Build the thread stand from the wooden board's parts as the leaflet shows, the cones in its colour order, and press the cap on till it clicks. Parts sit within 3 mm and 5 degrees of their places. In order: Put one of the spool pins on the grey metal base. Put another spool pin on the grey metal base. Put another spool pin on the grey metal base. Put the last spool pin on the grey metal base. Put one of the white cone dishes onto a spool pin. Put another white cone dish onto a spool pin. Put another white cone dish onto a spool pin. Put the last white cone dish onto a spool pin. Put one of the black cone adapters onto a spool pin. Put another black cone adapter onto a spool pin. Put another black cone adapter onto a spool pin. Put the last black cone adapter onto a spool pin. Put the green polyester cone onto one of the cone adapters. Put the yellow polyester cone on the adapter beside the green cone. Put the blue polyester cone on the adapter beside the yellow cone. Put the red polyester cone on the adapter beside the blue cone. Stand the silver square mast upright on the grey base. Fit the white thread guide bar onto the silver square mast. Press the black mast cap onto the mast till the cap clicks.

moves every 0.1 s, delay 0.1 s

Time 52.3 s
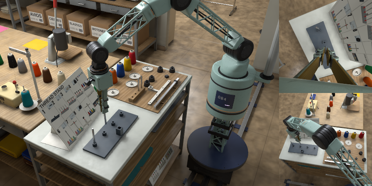C536 R451744548502600502446499584008e543612599

R499514498
R500508501
R500504501
R500501500
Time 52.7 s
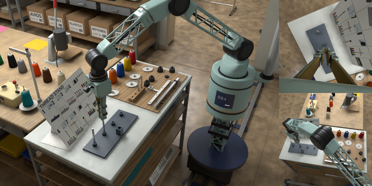C536 R451750547500600500446500584008e542613599

hold
hold
hold
R500504500
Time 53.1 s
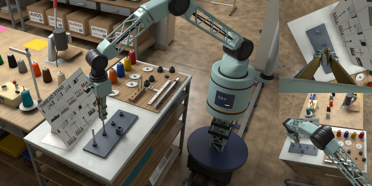C536 R451750547500600501446500584008e542613599

R500508500
R500509500
R500506500
R500503500
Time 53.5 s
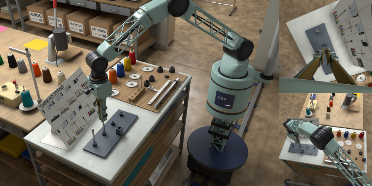C536 R451753547501600501446500584008e541614599

hold
hold
R500505500
R500509500
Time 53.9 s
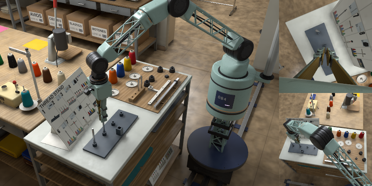C536 R451754547500600500446500584008e541615598

R500510500
R500508500
R500506500
hold
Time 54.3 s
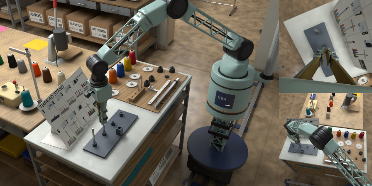C536 R450757547501600501446500584008e540617598

R500502500
hold
hold
R500502500500500500519
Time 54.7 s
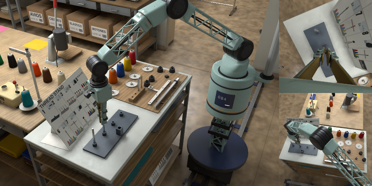C536 R450757547501600501446500584008e540617598

hold
hold
hold
hold
hold
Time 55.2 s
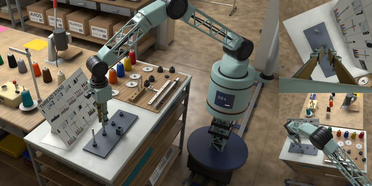C536 R450758547501600501446500584027e540617598

hold
hold
hold
hold
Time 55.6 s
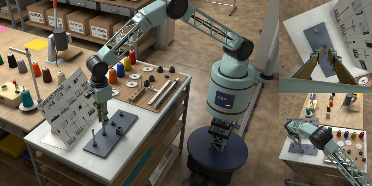C536 R450758547500600501446500584028e540617598

hold
R500488500
R501475501
R504462507
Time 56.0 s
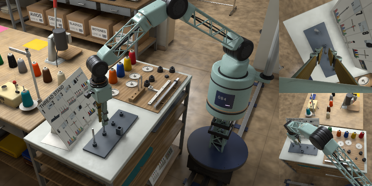C536 R450754547500600500446500584027e542614599

R507460515500499500500
R514471530500498500500
R520488544500497499500
R523497550500497499500
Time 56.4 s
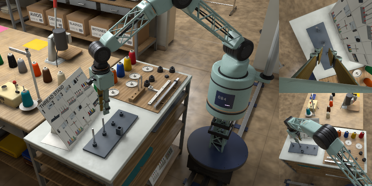C536 R455741557499600500444499583028e549600608

R524497550500497499504
R525497550501497499500
R524498551502497498500
R524498550502496498500
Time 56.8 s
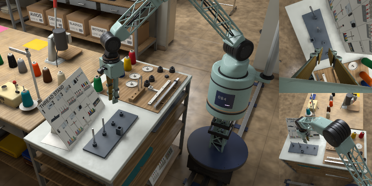C536 R466740579499600499440500580031e557587621

R524497550501496498500
R524498551501497499500
R523498551502497499500
R524498550502497498500
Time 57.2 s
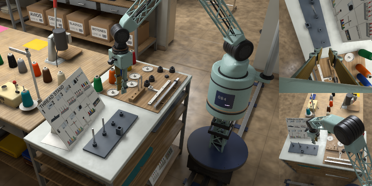C536 R477739601498600498436500577032e565578634

R524498550502497498500
R524497550502497498500
R524497550502496498500
R523498551502496499500
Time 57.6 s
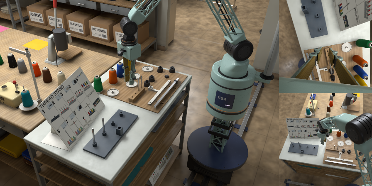C536 R487738623499600498432501573032e572571646

R523499550502497499500
R520507543502498499500
R516515535502498499500
R509518520
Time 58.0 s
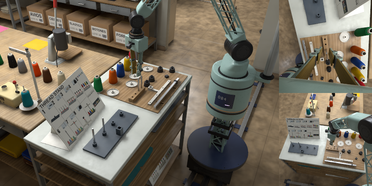C536 R497739644498600498429500570032e576567656

R503517506
R499512499
R499506500502500499500
R500502501
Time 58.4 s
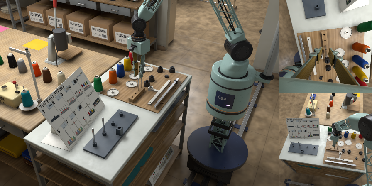C536 R498746647500600499428500569032e572569655

hold
hold
hold
R500508499
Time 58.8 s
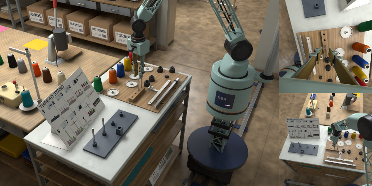C536 R498746647500600500428500569032e572570655

R500517499
R500523500
R500523501
R500518500
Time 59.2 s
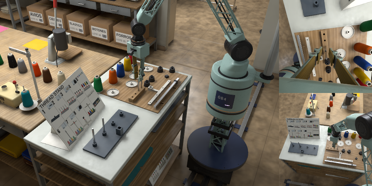C536 R498754647500600500428500569032e566574654

R500512500
R500506500
R500504500
hold
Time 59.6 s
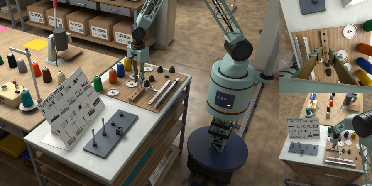C536 R498759647500600500428500569032e563576654

hold
hold
hold
R500500500500500500468
hold
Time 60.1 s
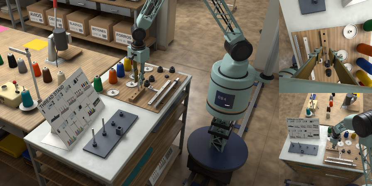C536 R498759647500600500428500569032e563576654

hold
hold
hold
hold
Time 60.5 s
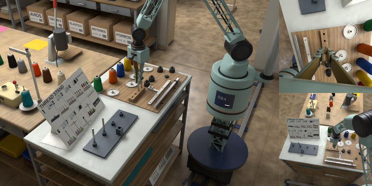C536 R498759647500600500428500569008e563576654

R500494500
R500484500
R500470500
R500457500
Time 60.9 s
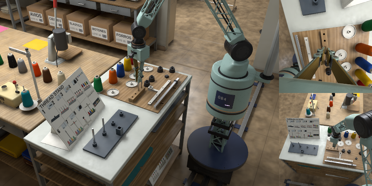C536 R498752647499600500428499569008e568572655

R496458490
R488471474500502499500
R480486460500504499500
R478496454500504499500
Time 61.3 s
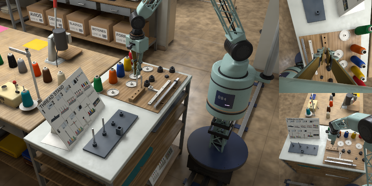C536 R494738637500600501430500572008e575568651

R477502451499503500500
R477504450499504500500
R477503451498504501500
R477503451498504502500
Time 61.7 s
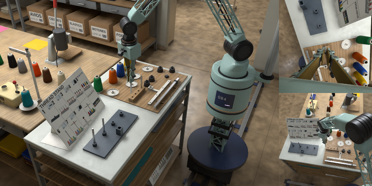C536 R484739616501600502435500576008e567575639

R477503451498504501500
R477503451498504501500
R477503452498504501500
R478502451498504502500
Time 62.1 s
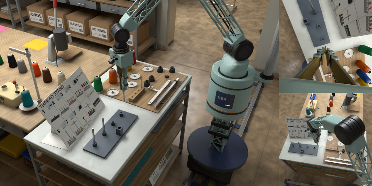C536 R474739595501600501440500580008e560583627

R477503451498504502500
R477503451499504501500
R479509456499503501500
R484518465498503501500
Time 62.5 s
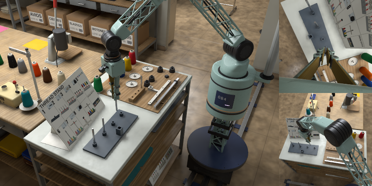C536 R464741574502600502444499583008e553593615

R489522477
R495519491
R500512498
R501507501
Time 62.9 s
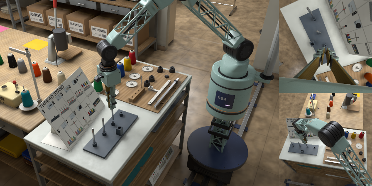C536 R461748568501600500446500584008e549599611

R500504501
hold
hold
R500503500
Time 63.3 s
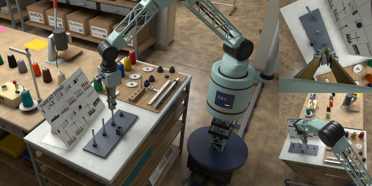C536 R461749568500600500446500584008e549599612

R500505500
R499505500
R500504500
R500505500
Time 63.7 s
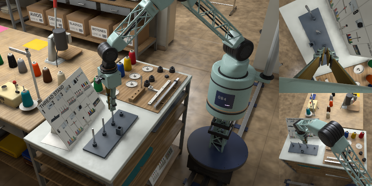C536 R461751568500600500446500584008e548600611

R500506500
R500504500
hold
hold
